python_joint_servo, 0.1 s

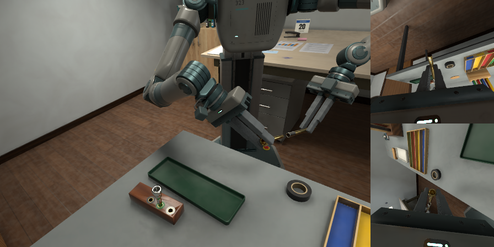R joints 45 25 -31 95 -106 81 74, 680 -62 141, 18 71 -68, -46 -55 -70, 26. L joints 91 50 -118 128 -143 34 -129, 559 106 96, 41 -55 -73, 81 59 2, 12. Torso joints 696. Camera 1167 -217 523, -84 -10 -54, -6 99 -9
right.servo_j([0.785, 0.434, -0.550, 1.656, -1.847, 1.421, 1.284])
right.gripper.move(0.026)
left.servo_j([1.591, 0.866, -2.067, 2.227, -2.499, 0.585, -2.250])
left.gripper.move(0.012)
torso.move(0.696)

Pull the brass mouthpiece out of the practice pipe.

right.servo_j([0.786, 0.436, -0.547, 1.647, -1.843, 1.420, 1.275])
right.gripper.move(0.000)
left.servo_j([1.562, 0.877, -2.037, 2.228, -2.490, 0.596, -2.277])
left.gripper.move(0.000)
torso.move(0.698)
